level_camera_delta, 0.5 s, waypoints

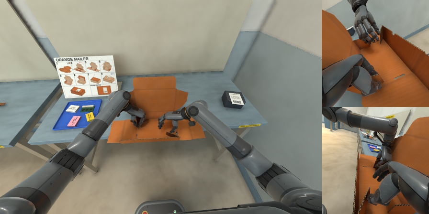R 30 571 364, -27 93 -23, -89 -15 44, 49, tips 16 15 124, 27 81 125, 6 81 125, -16 81 121. L -136 619 424, -4 98 -20, -99 -7 -14, 0, tips 18 -30 123, 23 -43 122, 6 -44 122, -13 -47 121. Base. Camera 1495, 0 73 68, 100 0 0

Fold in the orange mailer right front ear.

R495502496499500500502t501498500i500501500m500501500r500501500 L499513500498500499500t501476492i499511494m500504498r500500500 B500500499
